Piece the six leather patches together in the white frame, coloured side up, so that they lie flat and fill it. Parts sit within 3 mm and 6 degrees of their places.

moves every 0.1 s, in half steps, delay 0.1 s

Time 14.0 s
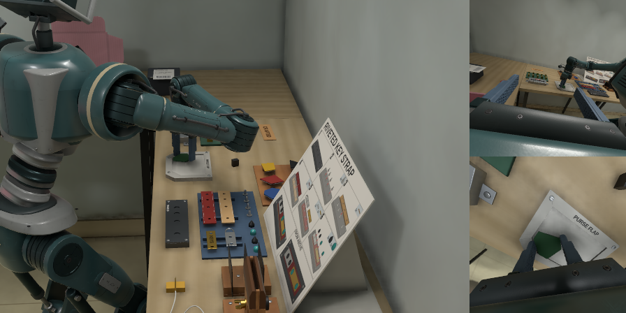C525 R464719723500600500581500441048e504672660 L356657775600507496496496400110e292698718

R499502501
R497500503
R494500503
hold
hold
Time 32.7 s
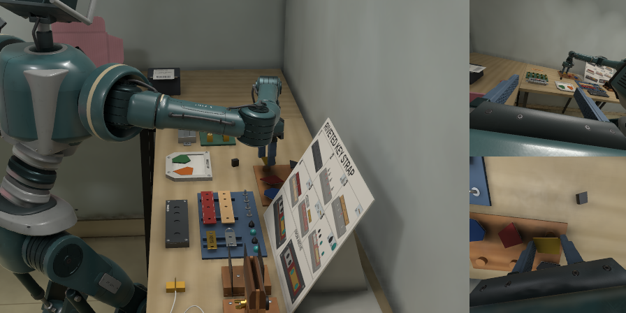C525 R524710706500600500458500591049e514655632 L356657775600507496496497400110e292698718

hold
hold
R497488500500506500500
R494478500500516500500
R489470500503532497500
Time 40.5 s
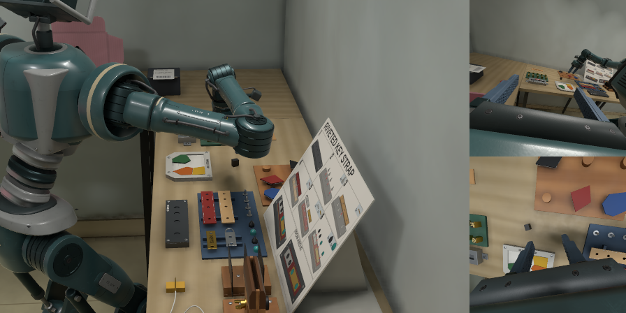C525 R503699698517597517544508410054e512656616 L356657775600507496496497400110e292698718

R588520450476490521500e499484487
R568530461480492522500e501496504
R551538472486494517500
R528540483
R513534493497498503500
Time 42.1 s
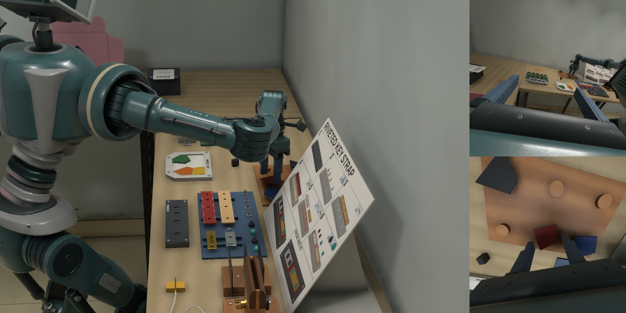C525 R526716685500600500551500414054e511657612 L356657775600507496496496400110e292698718

hold
R500504500
R500500500
R500500500500500500484
hold
hold
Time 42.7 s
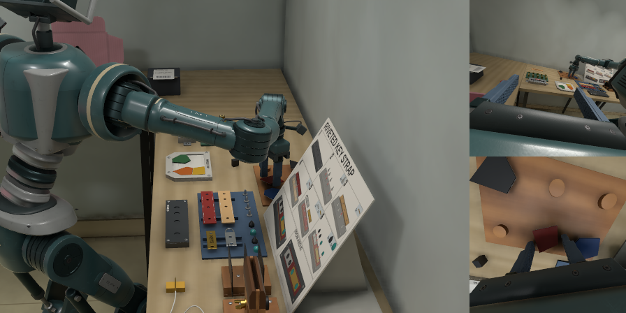C525 R526718685500600500551500414049e510657612 L356657775600507496496497400110e292698718

hold
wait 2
R500494500500500500495
R500486500
R500474500
R500462500
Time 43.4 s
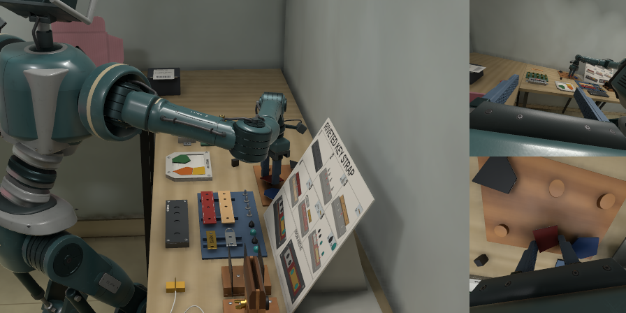C525 R526716685500600500551500414042e511656612 L356657775600507496496497400110e292698718

R499464499
R500480500
R500494500
hold
hold
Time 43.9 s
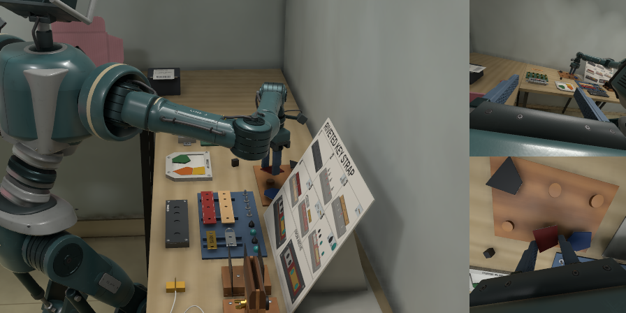C525 R526710685500600500551500414042e511655611 L356657775600507496496496400110e292698718

R496486504500502500500
R489470511501504499500
R473460527506506492500
R456458543513510485500
R437460564521514476500
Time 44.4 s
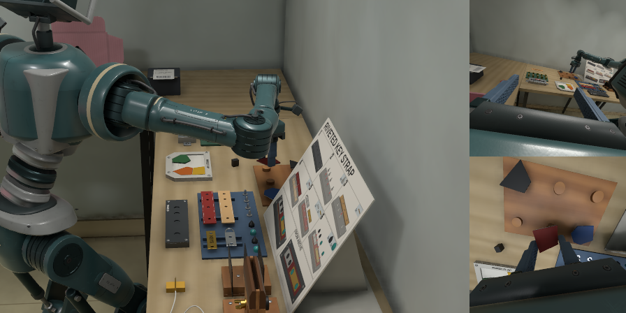C525 R522704689504600503548500412042e511654612 L356657775600507496496497400110e292698718

R423466578529518475500
R409480584526522486500e509514558
R402494585520522500500
R396508582511522511500
R393520577504522518500
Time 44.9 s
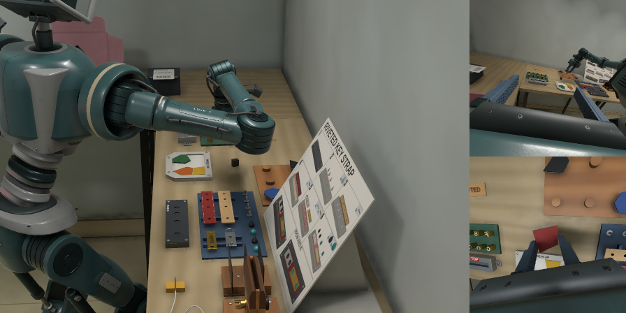C525 R496699711516596521531515406042e513659630 L356657775600507496496497400110e292698718

R393528568488522523500
R398536558474522525500
R415542544473518521500
R436548529479512513500
R462546515487508507500
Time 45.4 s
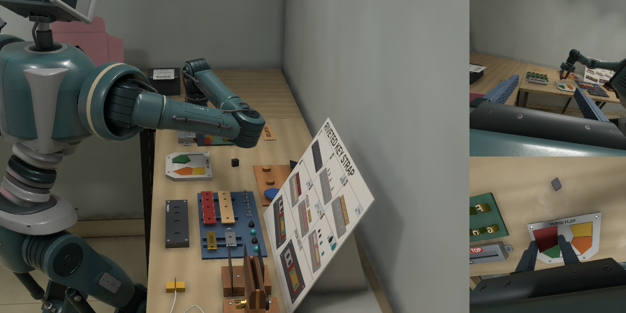C525 R474707724502600504513504401042e508667655 L356657775600507496496496400110e292698718

R483538508
R494522503
hold
hold
hold
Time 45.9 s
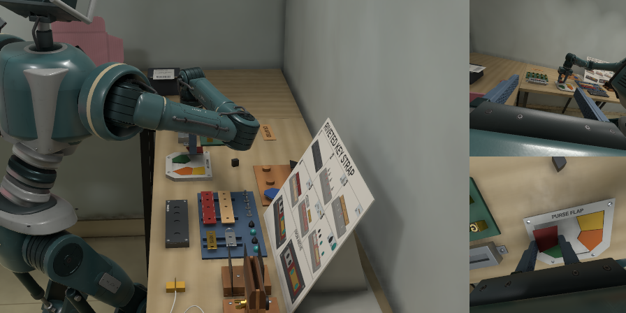C525 R470714726500600500511500401042e504671660 L356657775600507496496496400110e292698718

R501510499500502508500
R500518497498502516500
R500520497498502516500
R500516497498502513500
R499514499
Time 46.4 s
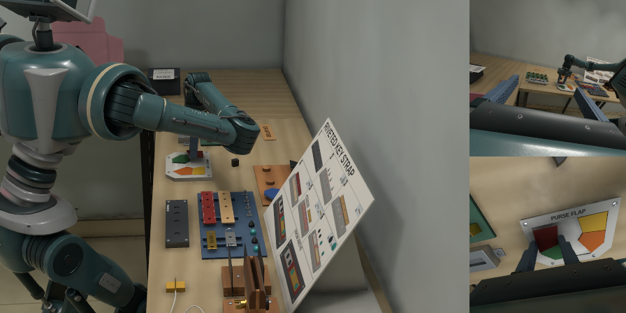C525 R470717725490600499509500400042e504673657 L356657775600507496496496400110e292698718

R500512500
hold
R501502501500498500500
R504500501
R506500503
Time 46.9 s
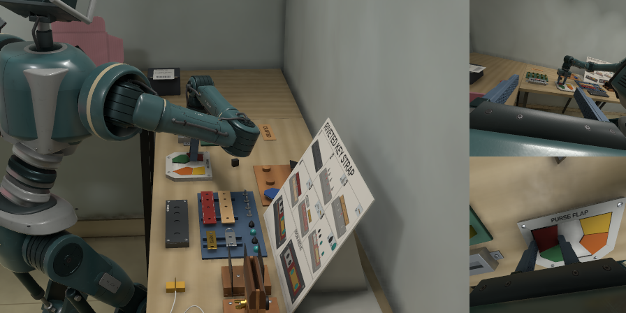C525 R471719725489599499510500400042e504673657 L356657775600507496496497400110e292698718

R506502503
hold
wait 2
R500500500501498496500
R499500501501498493510
R499500501500500494508
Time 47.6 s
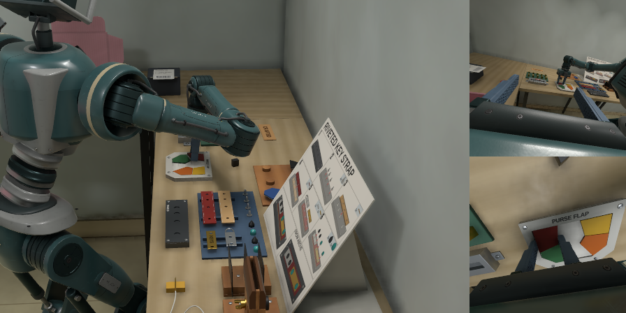C525 R471719725490599499510500400042e504673657 L356657775600507496496497400110e292698718

hold
hold
hold
R501492499500500494500
R504486493499500490500
R509486477497498489500
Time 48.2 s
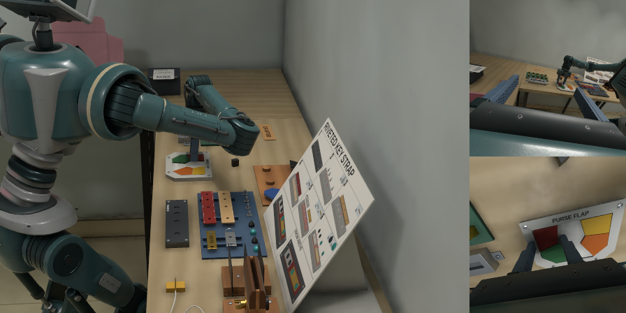C525 R471718725495600499510500400050e504672658 L356657775600507496496496400110e292698718

R513492465496500490500
R512502466497500494500
R507510479
R503514489
R501512496
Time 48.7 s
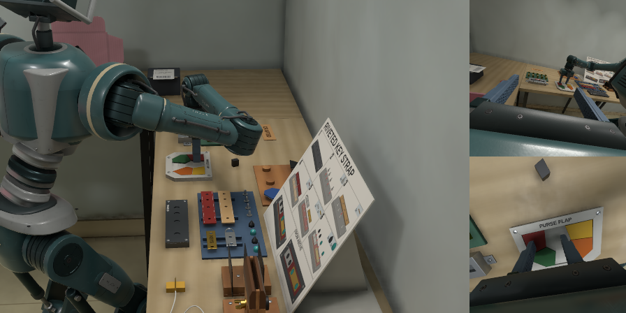C525 R474718719500600497510497401050e506672653 L356657775600507496496497400110e292698718

R500508500
hold
hold
R500492500
R500482500500500500504
R503468500e507480504
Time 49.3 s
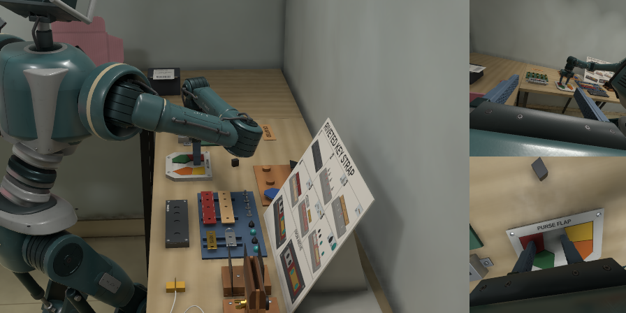C525 R474718719500600497510497401050e506672653 L356657775600507496496496400110e292698718

R508458500501502499500
R524446496507508496500
R545442492516516493500
R576446489527522488500
R599454490534526481500
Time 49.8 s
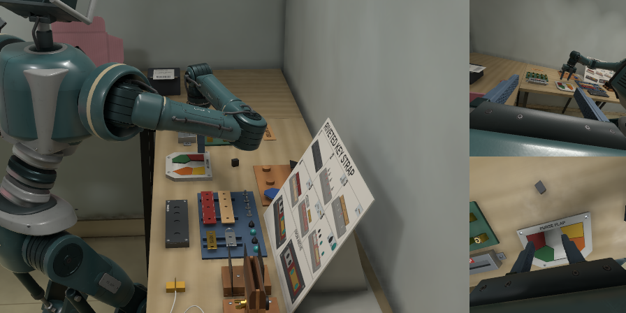C525 R479707718503600503504503400054e509666650 L356657775600507496496496400110e292698718

R615464488531530481500
R619476490523532486500
R623486491514534492500
R625492493507534499500
R619500490497534506500
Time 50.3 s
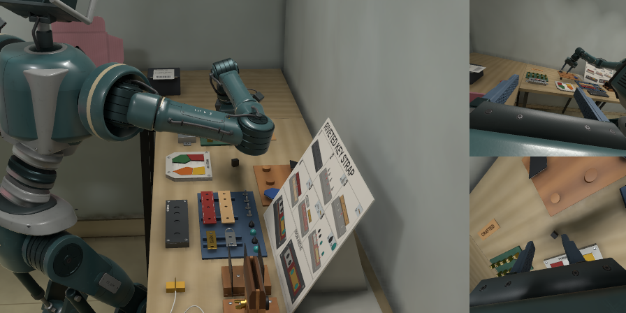C525 R511698715521595523477527407054e513660630 L356657775600507496496497400110e292698718

R618508486489532514500
R606518483481530524500
R595524480477526531500
R571534481480520528500
R550542485486516520500
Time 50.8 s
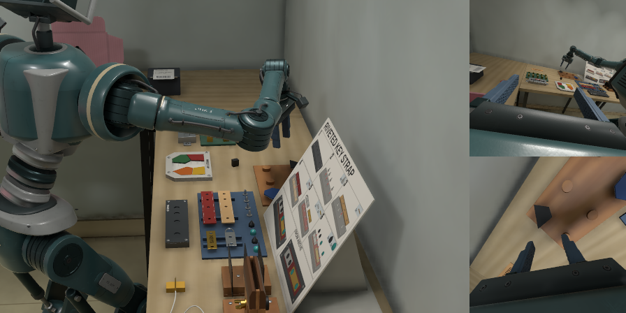C525 R539702711506600505449508414054e513659639 L356657775600507496496497400110e292698718

R530542490491510508500
R514534497497506503500
R503520500
hold
R500500500
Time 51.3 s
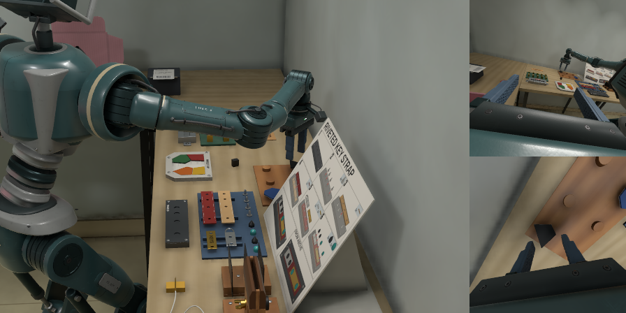C525 R544710709499600500443500418054e512661642 L356657775600507496496496400110e292698718

hold
R501502501
R501516501
R501530501
R503532500
R501526501
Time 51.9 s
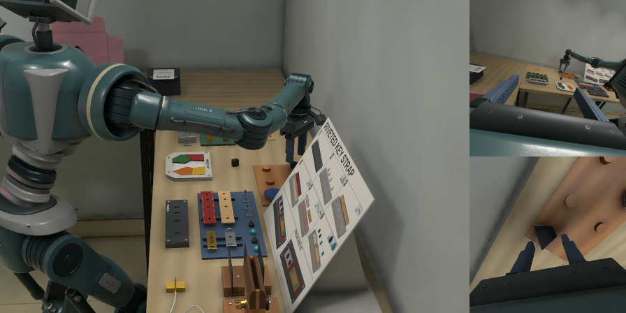C525 R545713710500600500443500418054e512662642 L356657775600507496496496400110e292698718

R501520501
R500516500
R500510500
hold
hold
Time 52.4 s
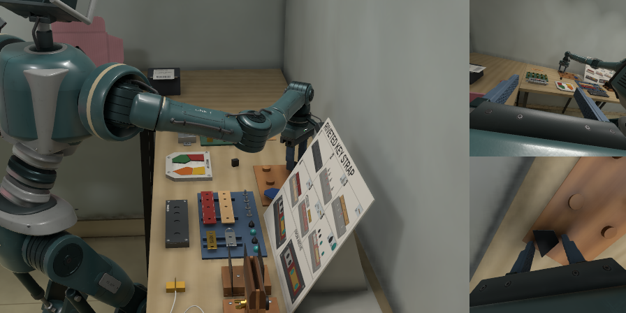C525 R545718710500600500443500418054e511664643 L356657775600507496496497400110e292698718

R500500500500500500485
hold
hold
hold
R500498500
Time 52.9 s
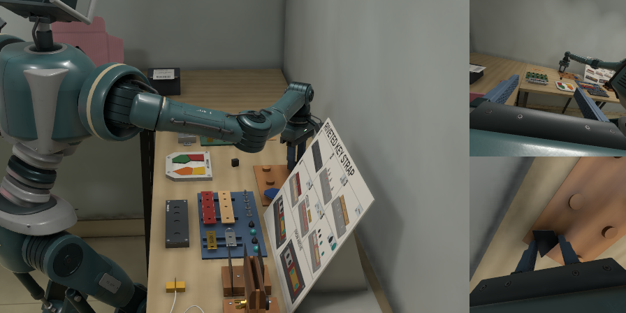C525 R545718710500600500443500418042e511664643 L356657775600507496496497400110e292698718

R500490500500500500495
R500480500
R500466500
R500460500
R500470500
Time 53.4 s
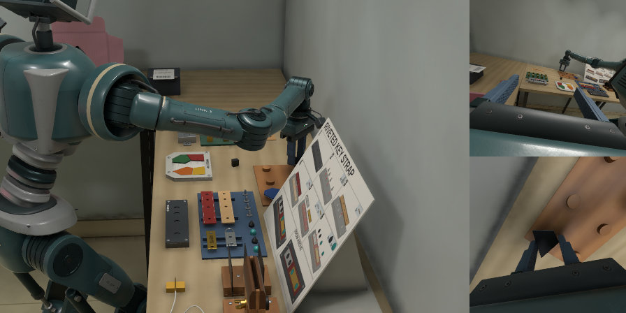C525 R545712710500600500443500418042e512662643 L356657775600507496496497400110e292698718

hold
hold
R500500500
R499498501
R493486501500496500500
R483472503500488497500
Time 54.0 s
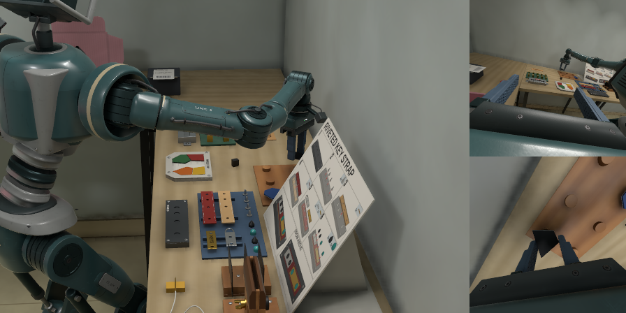C525 R544709710500600500444500417042e512661642 L356657775600507496496496400110e292698718

R466462505506472492500
R443460508510458485500
R425464512514442475500
R412468516517432466500
R402476517514424466500
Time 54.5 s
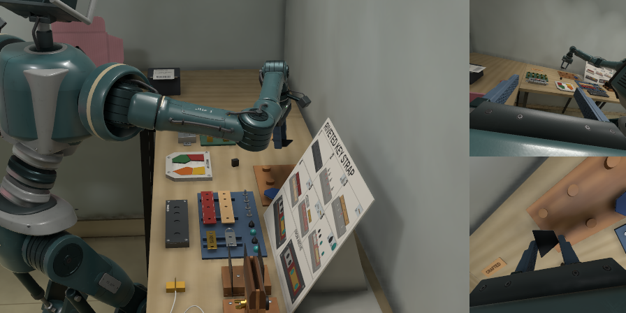C525 R531700712513599510477513404042e513660635 L356657775600507496496496400110e292698718

R395482519509418469500e500492472
R391488517499412476500e501492493
R388492514490412482500e501496516
R387500510485412484500e501502527
R384506507482410487500e501502535
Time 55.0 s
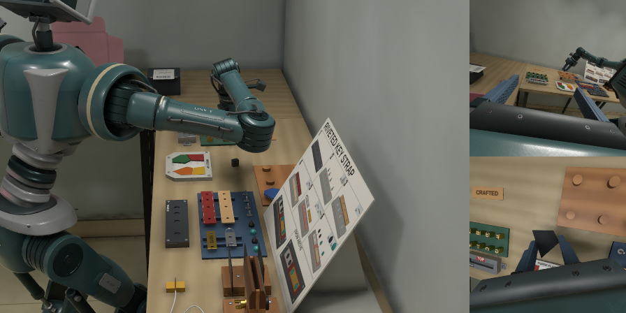C525 R504697716521594526552512416042e513658630 L356657775600507496496496400110e292698718

R384514499477412494500
R386520492470416501500
R390530485465420507500
R398536479463426511500
R415544479470438510500
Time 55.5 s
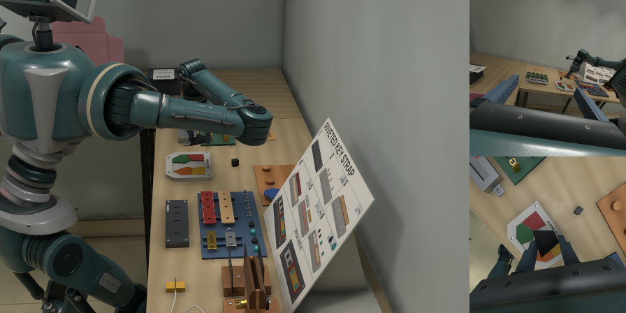C525 R472703713505599510598497481042e511661646 L356657775600507496496496400110e292698718

R434550481479448507500
R461546488490466504500
R480538494496482501500
R493522499499492501500
hold
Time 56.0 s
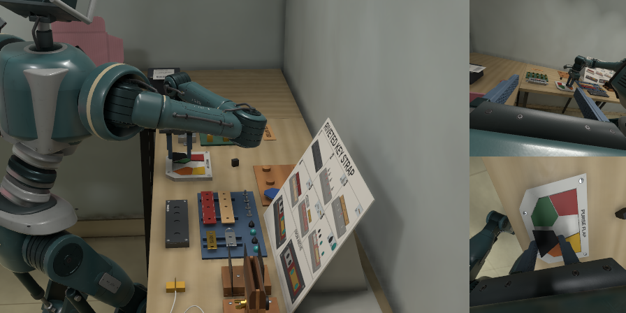C525 R462713710500600500600500510042e509666652 L356657775600507496496497400110e292698718

hold
hold
R501514499487500498500
R504526496479498498500
R503526497482498498500
R501516499
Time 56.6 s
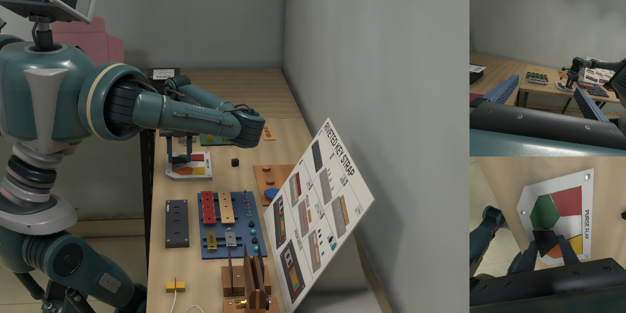C525 R462717710501600490599500511042e507667656 L356657775600507496496496400110e292698718

hold
R500502503
R499500504500502500500
R499500507
hold
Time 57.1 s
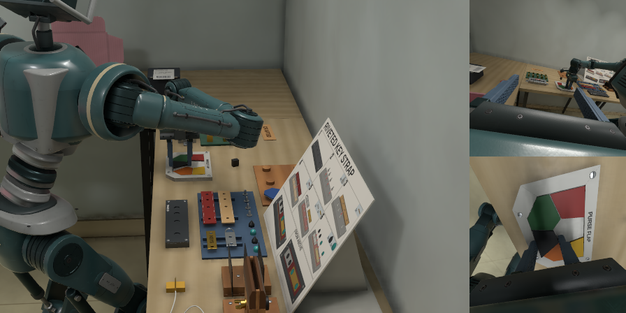C525 R462719710501599489599500511042e507668656 L356657775600507496496497400110e292698718

hold
hold
R499500501506502500500
R499500501508502500510
R500500500508500500508
R500500500503500500500
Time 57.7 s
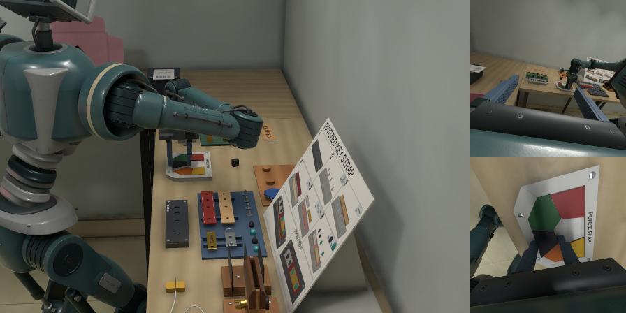C525 R462719710501600492600500510047e507668655 L356657775600507496496497400110e292698718

hold
R500498500500500500500
R501492501504500499500
R507486504509500497500
R521486504511500497500
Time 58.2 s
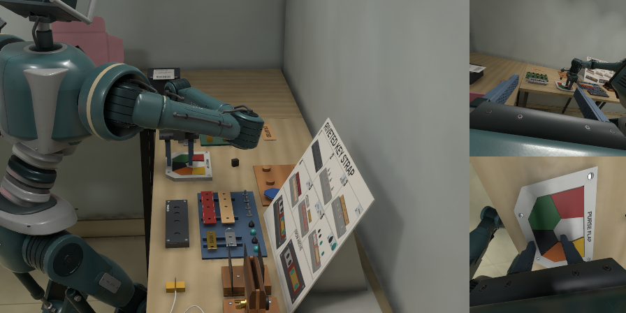C525 R462718711501600494600499510050e508667654 L356657775600507496496496400110e292698718

R532492505511498497500
R531502503
R520510503
R510514502
R503514500
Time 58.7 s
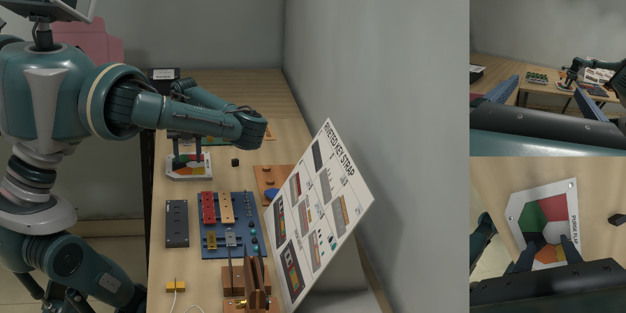C525 R468717712503600501599497510050e509666649 L356657775600507496496496400110e292698718

hold
hold
hold
R500490500
R500480500500502500517
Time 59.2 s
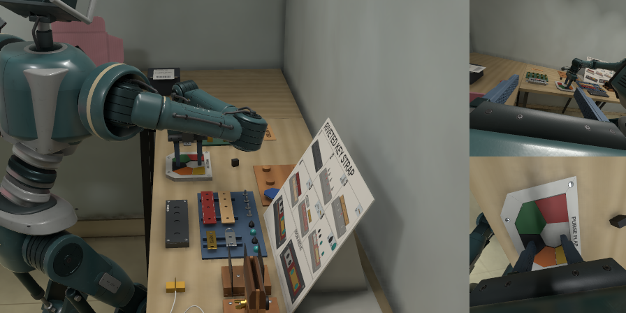C525 R468719712503600500599497510050e509667649 L356657775600507496496497400110e292698718

R501466499
R509458494501504499500
R523446486509514497500
R540442472516526496500
R565444458524538490500
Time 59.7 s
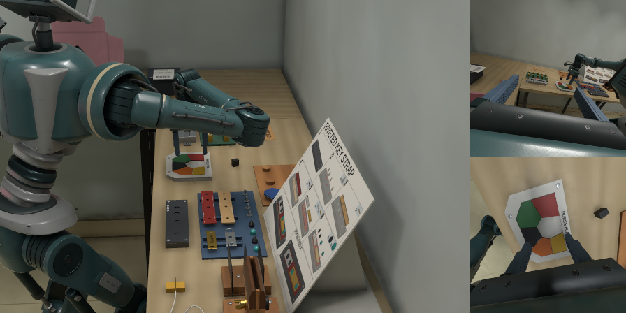C525 R473706709505600506600495500067e512661643 L356657775600507496496496400110e292698718

R587456446531546486500
R601468437528552486500
R605478433521554490500
R607488432513558496500
R605496430504558501500
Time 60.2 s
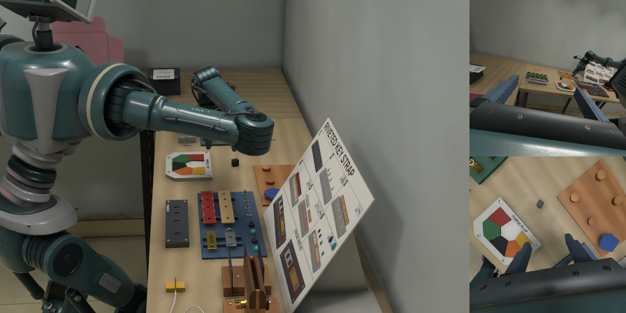C525 R498699693521596521588491453067e511653611 L356657775600507496496497400110e292698718

R603502428497558508500
R600508425493556515500
R590514423488552525500
R579520429486546534500
R563530441487538530500
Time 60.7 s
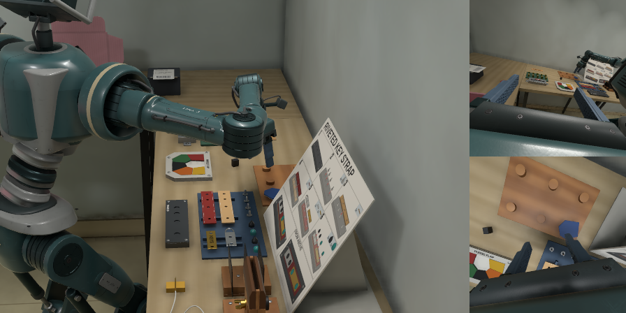C525 R523701674509599505557499418067e506647597 L356657775600507496496497400110e292698718

R546538455491528520500
R527540471496520510500
R513534487497510503500
R503520497
R500506500500500500500
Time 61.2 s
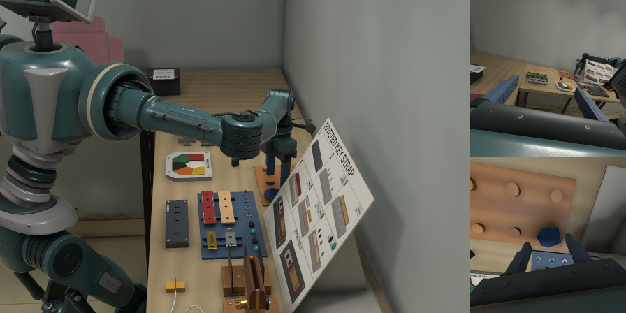C525 R529709667500600500543500410067e505648596 L356657775600507496496497400110e292698718

hold
hold
R500516500
R499530499
R496534499
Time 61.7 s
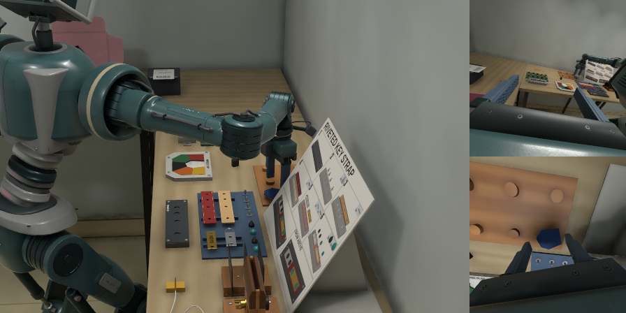C525 R529712667500600500543500410067e505648596 L356657775600507496496496400110e292698718

R496528499
R499522499
R500516500
R500508500
hold
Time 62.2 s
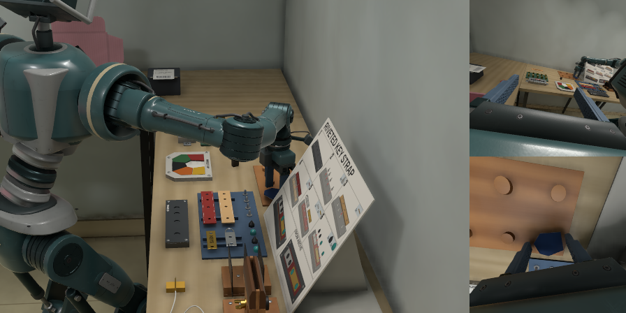C525 R529718667500600500544500410067e505649597 L356657775600507496496497400110e292698718

hold
R501500499500500500484
hold
hold
hold
hold
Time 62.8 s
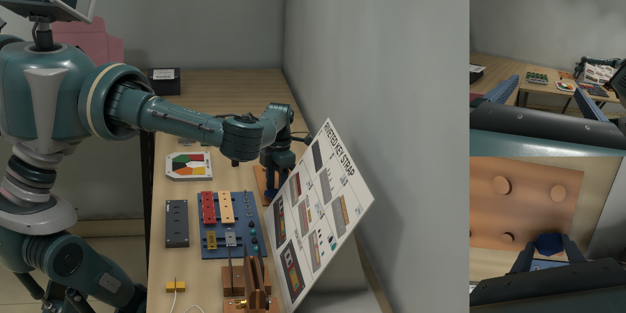C525 R529718667500600500544500410055e505649597 L356657775600507496496497400110e292698718

hold
R500496500500500500496
R500486500
R499474501
R499460501
R500464500
R500480500
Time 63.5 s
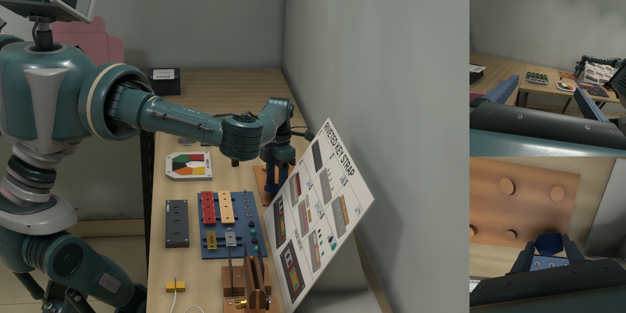C525 R529712667500600500543500410054e505648596 L356657775600507496496496400110e292698718

hold
hold
hold
R496486504500498500500
R490472510500494497500
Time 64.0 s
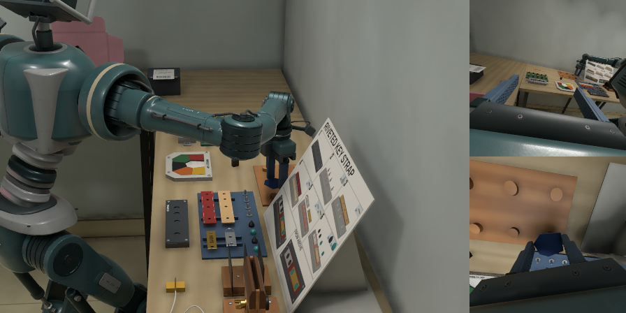C525 R529709667500600500544500410054e505648596 L356657775600507496496497400110e292698718

R479462524503486492500
R466460539506476486500
R450460560510466476500
R437464576514458469500e514500526
R426472584514450472500
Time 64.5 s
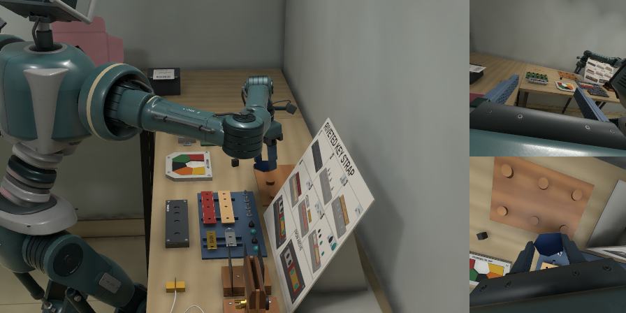C525 R518699679516598509564497423054e507648599 L356657775600507496496496400110e292698718

R417484587510444479500
R410498588504440487500
R409508587499442496500
R404516582490442504500
R404524577483444508500
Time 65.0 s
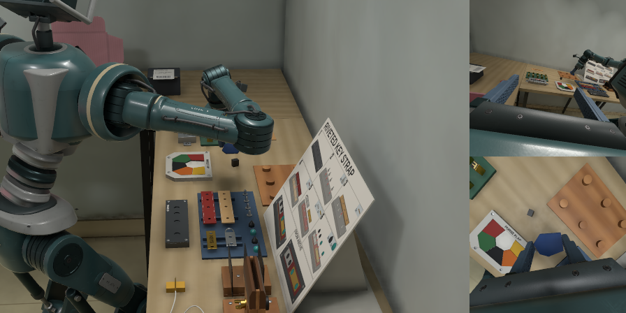C525 R495699701517596520593491465054e513655621 L356657775600507496496497400110e292698718

R405530565476448515500
R409536556470452518500e492522623
R427542543473462515500
R447546532482472510500
R469544517491482506500
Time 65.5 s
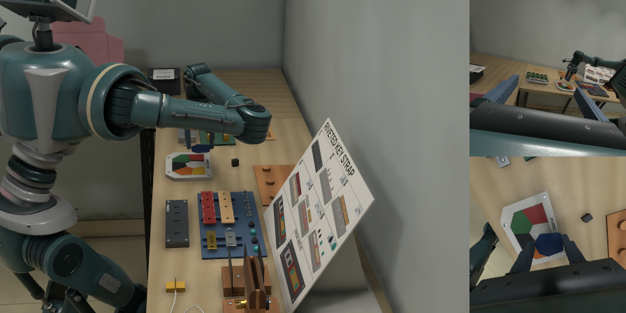C525 R475707714502600503600498502054e511660646 L356657775600507496496496400110e292698718

R486536508499490501500
R496520501500496500500
hold
R500500500
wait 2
R500508503507506499500
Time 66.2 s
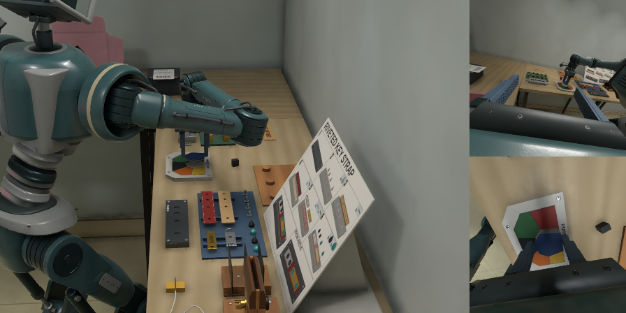C525 R472714716500600500600500509054e510664651 L356657775600507496496497400110e292698718

R501516504516512499500
R501518504516514499500
R503516503513512499500
R500514503
R500512500
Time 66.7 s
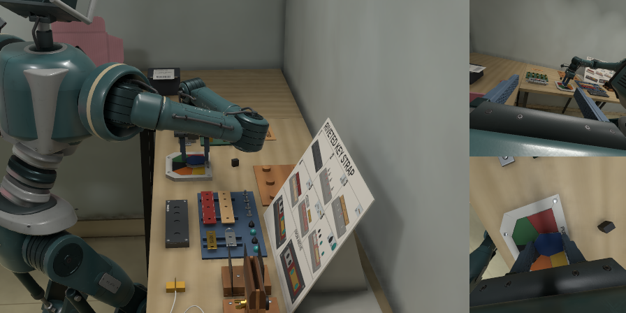C525 R473717717502599511600498500054e510666647 L356657775600507496496496400110e292698718

R501506499500498500500
R500502497500496500500
R497500491501490499500
R496500490500486497500
R497500491
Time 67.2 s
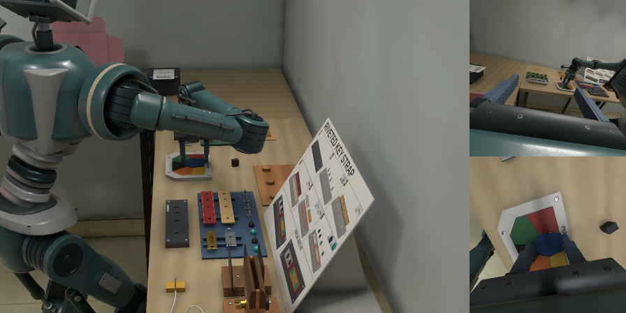C525 R472718716502599512600498505054e510667645 L356657775600507496496496400110e292698718

hold
R499502496499500501500
hold
hold
R500502497494498500500
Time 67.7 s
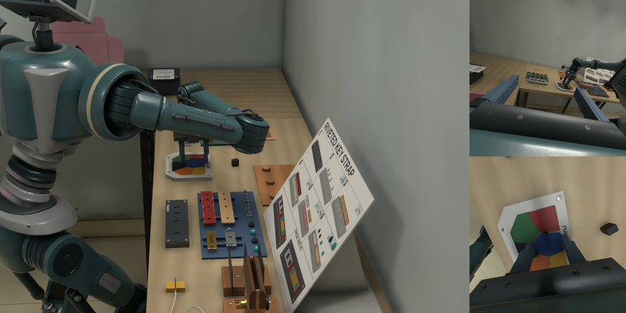C525 R472718715502599512600497508054e510666645 L356657775600507496496496400110e292698718

R500502500492496500510
R500500500493498501508
R500500500
hold
R500500500
